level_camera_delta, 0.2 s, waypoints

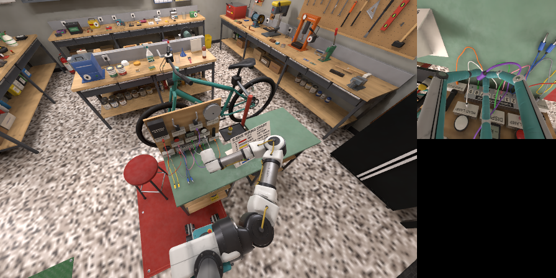R -15 989 524, -2 92 39, -100 -1 -1, 5, tips 0 -19 198, 3 2 199, -5 1 200. Base. Camera 1169, -1 80 59, 100 1 0

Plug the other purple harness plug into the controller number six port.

R492533551513462487515t500516495i476487488m525487487 B500500500
